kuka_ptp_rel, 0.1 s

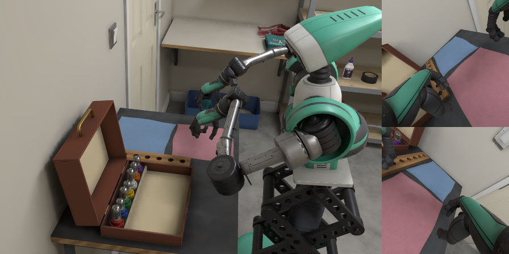R joints 79 88 -79 137 -124 59 -129, 424 -253 103, 1 0 -100, 99 14 1, 37, tips 15 21 124, 24 73 125, 6 73 125, -10 40 66, -22 39 60. L joints 67 21 -72 124 29 -106 78, 404 -33 106, 1 0 -100, -100 6 -1, 37, tips 15 -21 124, 23 -73 125, 7 -73 125, -10 -40 66, -21 -39 60. Torso joints 237. Base. Camera 273 1226 931, 12 -84 -53, -98 -19 6

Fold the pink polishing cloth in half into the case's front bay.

R: PTP_REL {A1 -2.27, A2 -0.46, A3 -1.58, A4 0.29, A5 -5.72, A6 -2.44, A7 3.04}
R: GRIP(55.0)
R: SET_thumb({thumb_x 0.0, thumb_y -1.4, thumb_z 0.0})
L: PTP_REL {A1 -0.98, A2 -0.62, A3 -2.59, A4 -0.95, A5 -3.56, A6 0.96, A7 1.24}
L: GRIP(55.1)
L: SET_thumb({thumb_x 0.0, thumb_y 1.5, thumb_z 0.0})
